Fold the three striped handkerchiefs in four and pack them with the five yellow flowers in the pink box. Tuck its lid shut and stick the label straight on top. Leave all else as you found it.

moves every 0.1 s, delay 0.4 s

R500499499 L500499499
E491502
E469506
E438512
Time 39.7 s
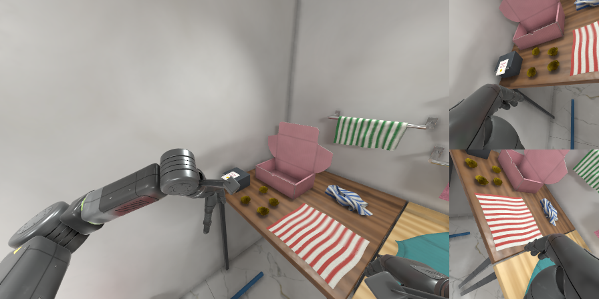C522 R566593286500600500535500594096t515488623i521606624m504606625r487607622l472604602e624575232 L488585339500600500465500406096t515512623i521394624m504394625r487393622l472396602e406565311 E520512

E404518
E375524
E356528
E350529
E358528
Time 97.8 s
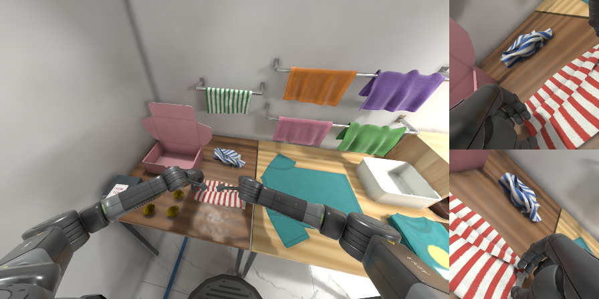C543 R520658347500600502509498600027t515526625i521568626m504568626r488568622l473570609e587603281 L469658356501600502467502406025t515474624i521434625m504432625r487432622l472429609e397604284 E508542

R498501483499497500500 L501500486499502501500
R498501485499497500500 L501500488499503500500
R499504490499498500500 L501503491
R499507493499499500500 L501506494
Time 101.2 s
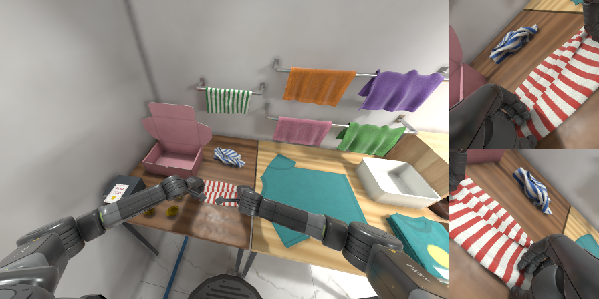C543 R518664338500600500504500600026t515526624i521567625m504567625r488568622l473570609e588607277 L469664349500600500462500408020t515471625i521435625m504436625r487437622l473433609e396605281 E508542

Ri500503501m500503502 Li500506500m500505500r500506499l500506500
R501504498 L499504498t500496500i500506500m500505500r500506500l500506500
L499505498t500496500i500507499m500505500r500505500l500506500
R501504499m500504501 Lt500495500i500507498m500505500l500506500
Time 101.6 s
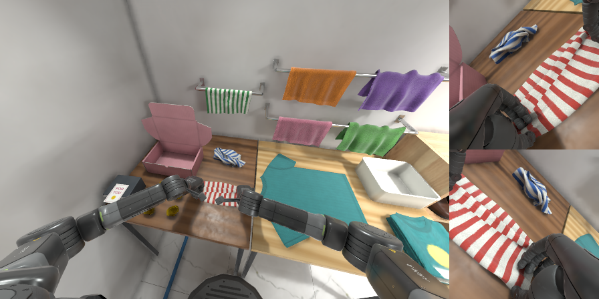C543 R518664338500600500504500600026t515526624i521568625m504567625r488568622l473570609e588607277 L469664349500600500462500408008t515465624i521441626m504442625r487444622l472440609e396605281 E508542

Lt500493500i500503499m500506500
Rm499504501 Lt500494498i500505498m500502499
Ri499502500 Lt501489496i499508498m500503498
L499505498t501485494i499510496m501505497
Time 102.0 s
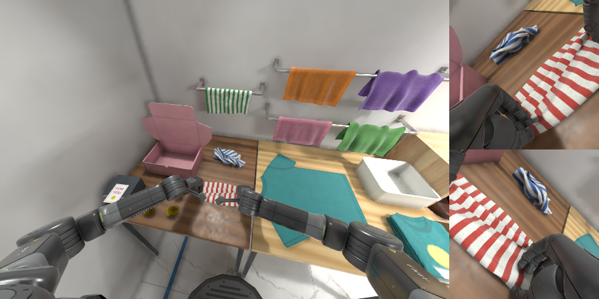C543 R518664338500600500504500600027t515526624i521568626m504567626r488568622l473570609e588607277 L469664350500600501462501408000t515462625i521447626m504447626r487451622l472447610e396605281 E508542

Lt501485495i499510497
Rm500503501
Lm500505498
hold
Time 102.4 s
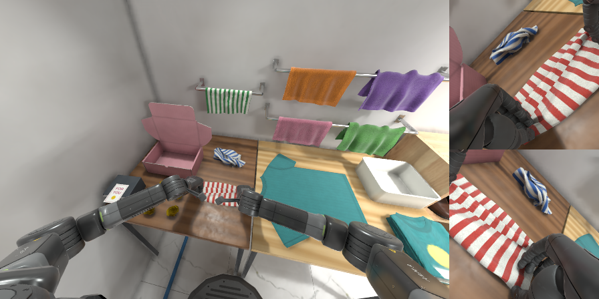C543 R518664338500600500504500600027t515526624i521568626m504568625r488568622l473570609e588607277 L469664350500600501462501408000t515462625i522448626m504448626r487453621l472451610e396605281 E508542

Ri501502500 L499505498
R502505499
Ri501501501
R502504499
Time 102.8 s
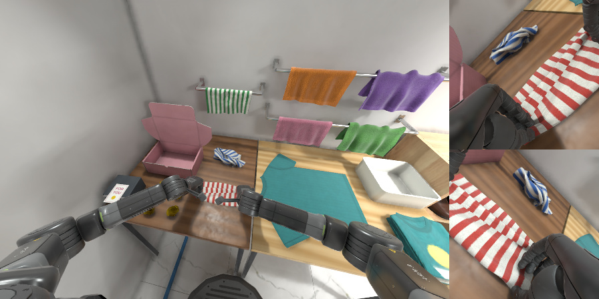C543 R518664338500600500504500600027t515526624i521568625m504568625r488568622l473570609e588607277 L469664349500600501462501408000t515462625i522449626m504448626r487453621l472452610e396605281 E508542

Rm500502502
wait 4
R501504499i500502500
hold
hold
hold
Rm501502501 L499504498
hold
Ri500501500
Rm500502501 L499505499
hold
R501505499
hold
Ri499500500
R501504498
Rm499502501 L499504498
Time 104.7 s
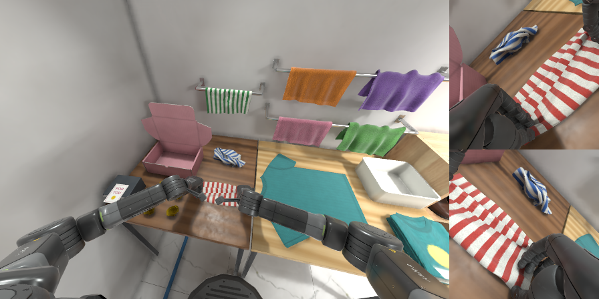C543 R518664338500600500504500600027t515526624i521568625m504568625r488568622l473570609e588607277 L469664349500600501462501408000t515462625i522449626m504448626r487453621l472452610e396605281 E508542

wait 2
L499505499
Ri501501500
R502505499
hold
Rm500502502 L499504498
hold
Ri500500501
L499505499
hold
Rm501503502
Ri500501500
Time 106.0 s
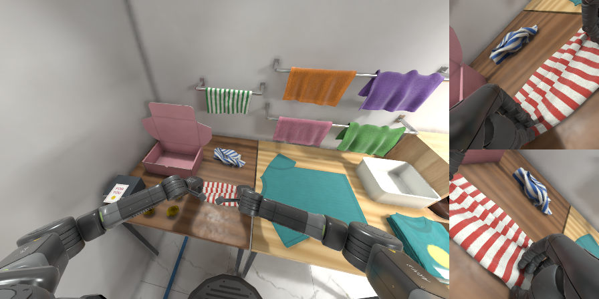C543 R518664338500600501504499600026t515526624i521568625m504567625r488568622l473570609e588607277 L469664349500600501462501408000t515463625i522449626m504449626r487453621l472452610e396605281 E508542

hold
R501505498m500504501
hold
hold
hold
R501504499
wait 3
Rm499503501
R501503499
R501503499500500500500
R501502499
hold
Rm500502501
hold
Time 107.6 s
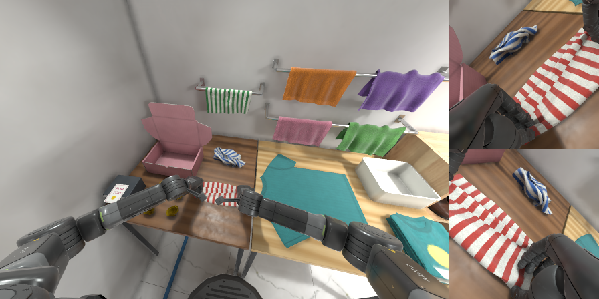C543 R518664338500600500504500600027t515526624i521568625m504569625r488568622l473570609e588607277 L469664349500600501462501408000t515463625i522449626m504449626r487453621l472452610e396605281 E508542

Rm500501501
hold
Ri501499500
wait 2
Rt500498501i500502500m501502501r500502500l500502500
Rt500496501i500504500m501505501r500504500l500504500
Ri499505500
Rm500505501
Ri499503500m500505501
Ri500502500
Rt499499500
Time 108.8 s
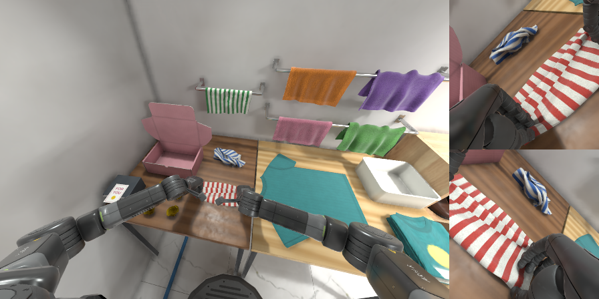C543 R518664338500600501504499600030t515524625i522569625m504569625r488570622l473572609e588607277 L469664349500600501462501408000t515463625i522449626m504449626r487453621l472452610e396605281 E508542

hold
Ri500499500
Rt500499499
Rm499503501
Rt500499500
Rt500503501i500496500m500497501r500496500l500496500
Ri500495500m500495500r500495500l500495500
Rt500505500i500495500m500495500r500495500l500495500
Rt500506500i500495500m500495500r500495500l500495500
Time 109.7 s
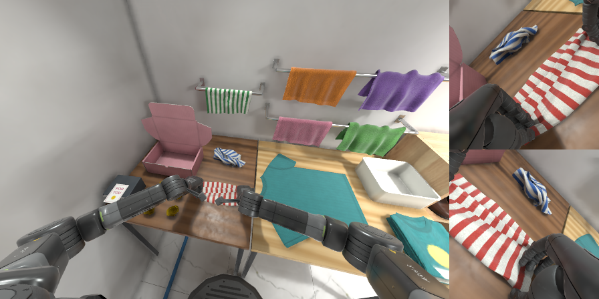C543 R518664338500600501504499600035t515522624i521572625m504572625r488572622l473574609e588607277 L469664349500600501462501408000t515463625i522449626m504449626r487453621l472452610e396605281 E508542

R502503499i500495500m500495500r500495500l500495500
Rt500506500i500495500m500495500r500495500l500495500
R502504500t500507499i500495500m500495500r500495500l500495500
Rt500507499i500495500m500495500r500495500l500495500
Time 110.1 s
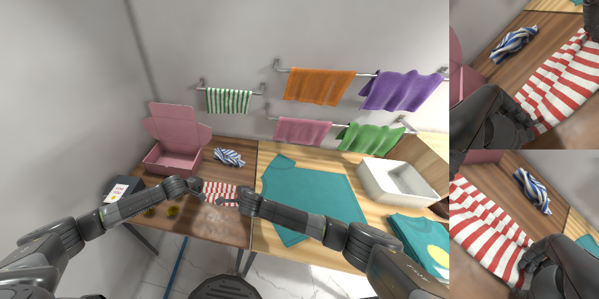C543 R518664338500600501504499600028t515524625i521567625m504567625r488567622l473569609e588607277 L469664349500600501462501408000t515463625i522449626m504449626r487453621l472452610e396605281 E508542

Rt500508499i500494500m500495500r500494500l500495500
R502503500i500494500m500495500r500494500l500495500
Rt500504500i500494500m500495500r500494500l500495500
R501504498t500504500i500494500m500495500r500494500l500495500
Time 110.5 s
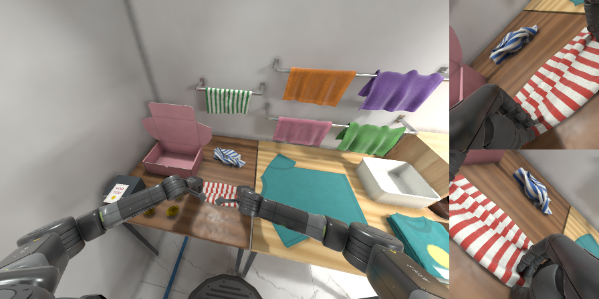C543 R518664338499600501504499600018t515528625i521561626m504561625r488560622l473562609e588607277 L469664350500600501462501408000t515463625i522449626m504449626r487453621l472452610e396605281 E508542

Rt500505500i500494499m500495500r500494500l500495500
Rt500505500i500493499m500495500r500495500l500495500
Rt500506500m500495500l500495500
Rt500504499i500497499m500499500
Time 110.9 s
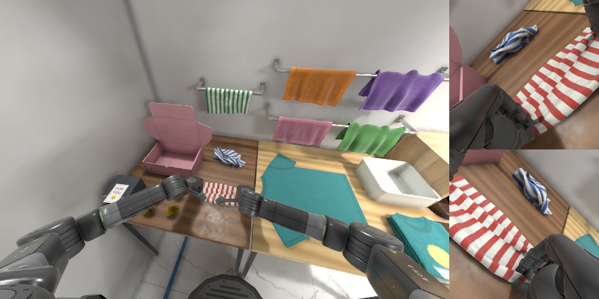C543 R518664338500600501504499600004t515536624i521555626m504555625r488553622l472556609e588607277 L469664349500600501462501408000t515463625i522449626m504449626r487453621l472452610e396605281 E508542

Rt500511497i499493498m500497499
Rt501515495i499490497m500495498
Rt501515495
Rm501495498
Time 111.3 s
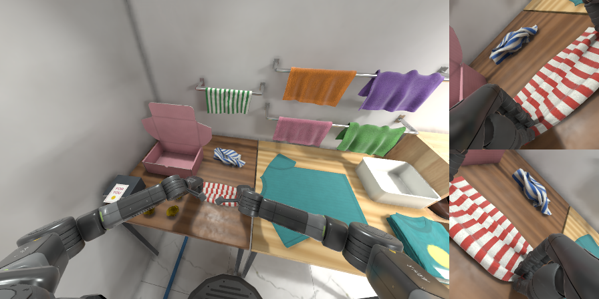C543 R518664338500600501504499600001t515537626i521552626m504552626r487547622l472550609e588607277 L469664349500600501462501408000t515463625i522449626m504449626r487453621l472452610e396605281 E508542

Rt501516495
hold
R502504499
hold
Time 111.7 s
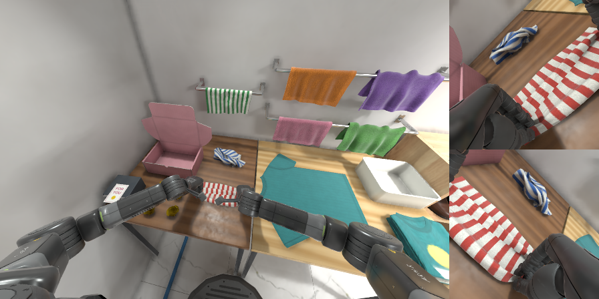C543 R518664338500600501504499600000t515536626i522550626m504552626r488547622l472549609e588607277 L469664349500600501462501408000t515463625i522449626m504449626r487453621l472452610e396605281 E508542

hold
R502499499 L499500499
R503493500 L499493499
R503483502 L499483501
R503475504m500494498 L500474503
R502470504 L501470504
R503469505 L501469505
R503469507t501517495i499491497e503485511 L501468507
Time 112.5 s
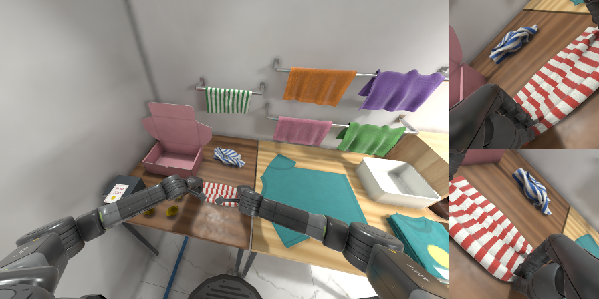C543 R518663338500600500504500600000t515536626i522550626m504552626r488547622l472549609e588607277 L469663349500600500462500408000t515462625i522449626m504449626r487453621l472452610e396605281 E508542

R503469508 L501469508
R503469509 L502469509
R503470509 L502469509
R503470510m501494497 L503470509
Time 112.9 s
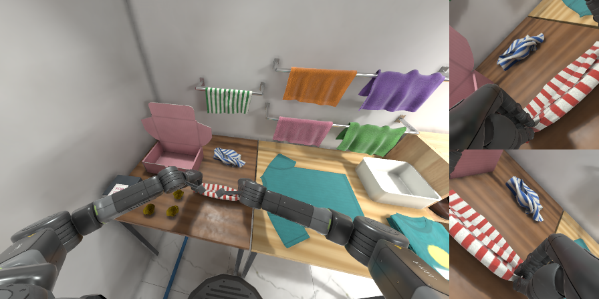C543 R519653340500600500504500600000t515536626i522550626m504551627r488547622l472549609e590604279 L469653351500600500462500408000t514461625i522449626m504450625r487453621l472452610e394602283 E508542

R503472509 L503473509
R503476508 L502477509
R502483505 L502483507
R502491503 L501490503
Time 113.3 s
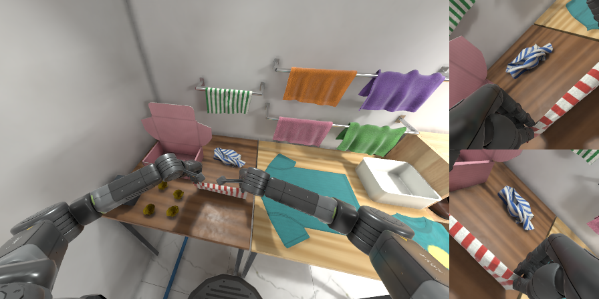C543 R520641343500600500504500600000t516537626i523551626m504551627r488547622l472549609e590598283 L470641354500600500462500407000t514461625i522449626m504450625r487453621l472452610e395598287 E508542

hold
R501499499
hold
hold
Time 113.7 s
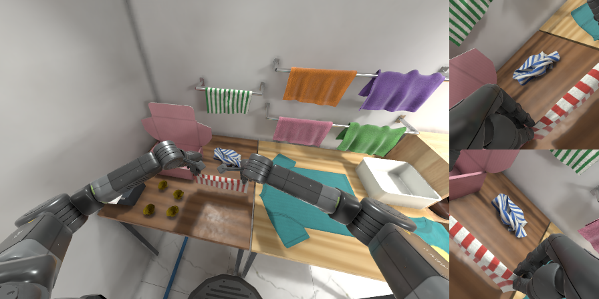C543 R521632347500600500504500600000t516537626i523551626m504551627r488547622l472549609e590594286 L470632358500600500462500408000t514461625i522449626m504450625r487453621l472452610e396595291 E508542

hold
hold
hold
hold
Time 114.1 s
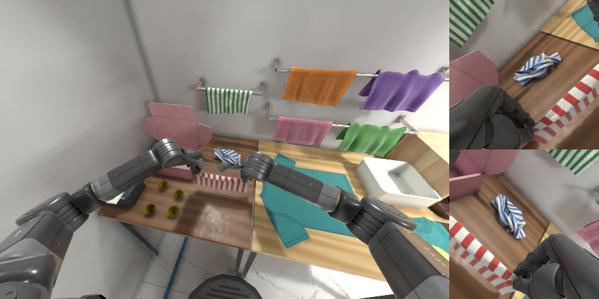C543 R521631347500600500504500600000t516537626i523551626m504551627r488547622l472549609e590594286 L470631358500600500462500408000t514461625i522449626m504450625r487453621l472452610e396595292 E508542

hold
hold
hold
hold
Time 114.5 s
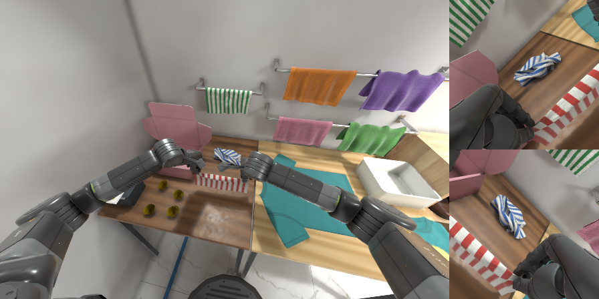C543 R521631347500600500504500600000t516537626i523551626m504551627r488547622l472549609e590594286 L470631358500600500462500408000t514461625i522449626m504450625r487453621l472452610e396595292 E508542

hold
hold
hold
hold
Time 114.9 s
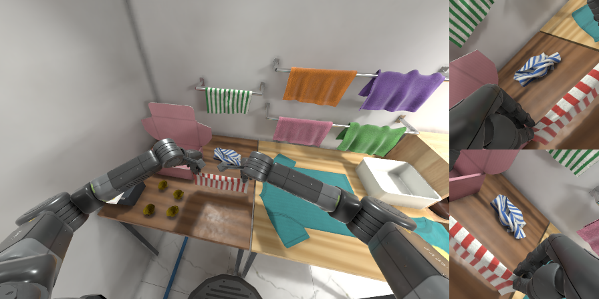C543 R521631347500600500504500600000t516537626i523551626m504551627r488547622l472549609e590594286 L470631358500600500462500408000t514461625i522449626m504450625r487453621l472452610e396595292 E508542

hold
hold
hold
hold
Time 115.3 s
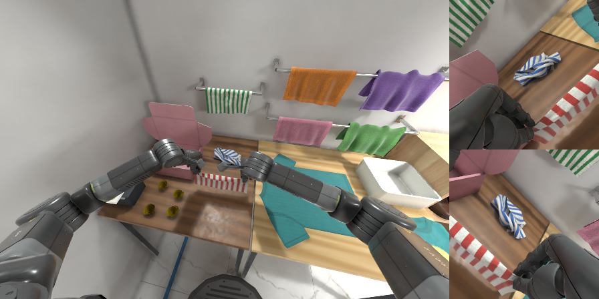C543 R521631347500600500504500600000t516537626i523551626m504551627r488547622l472549609e590594286 L470631358500600500462500408000t514461625i522449626m504450625r487453621l472452610e396595292 E508542

R502503502 L502503502
R502507505 L503507505
R502512506 L503512506
R501515504e498502500 L502514505
R500517498500500500500 L500517498
R499518492 L499518491
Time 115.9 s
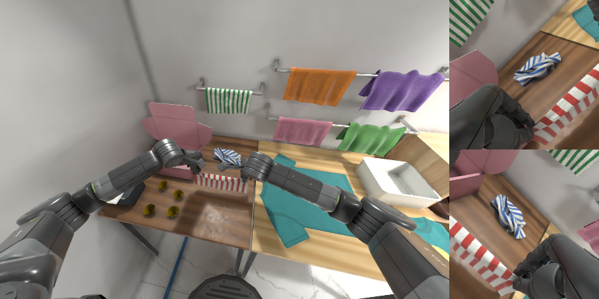C543 R521632348500600500504500600000t516537626i523551626m504551627r488547622l472549609e590594286 L471632359500600500462500407000t514461625i522449626m504450625r487453621l472452610e397595292 E508542

R498518486 L498517486e493504490
R498517484 L498517484e493503490
R498516483 L497517484
R497516483 L498517483
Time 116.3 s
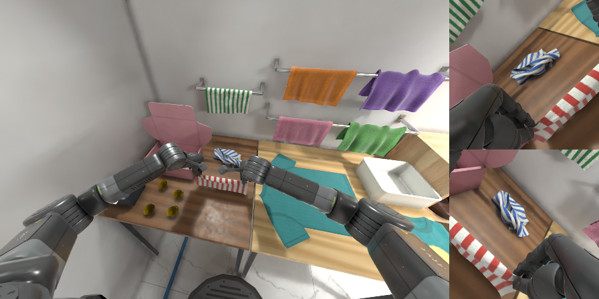C544 R521638349500600500504500600000t516537626i523551626m504551627r488547622l472549609e589595285 L471639359500600500462500408000t514461625i522449626m504450625r487453621l472452610e398597291 E508542

R497516482 L497515483
R497515483 L497514482
R497515482 L497514482
R497514481 L497515482
